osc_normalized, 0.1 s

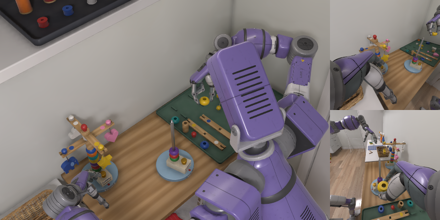R 389 -192 276, -40 30 -87, 60 80 0, 21, tips 15 22 124, 15 70 126, 7 45 63, -10 43 56. L 423 323 267, -25 -43 -87, -87 50 0, 96, tips 15 12 123, 21 -106 124, 4 -106 125, -13 -107 122. Base. Camera -219 681 1344, 47 -50 -72, -77 -63 -6

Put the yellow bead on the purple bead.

[0.018, 0.105, 0.047, -0.005, 0.003, -0.107, 0.89, 0.000, 0.000, 0.000, 0.000, 0.000, 0.000, 0.000, 0.000, 0.000, 0.000, 0.000, 0.000, 0.000, 0.000, 0.000, 0.000, 0.000, 0.000, -1.00, 0.000, 0.000, 0.000, 0.000, 0.000, 0.000, 0.000, 0.000, 0.000, 0.000, 0.000, 0.000, 0.000, 0.000, 0.000]
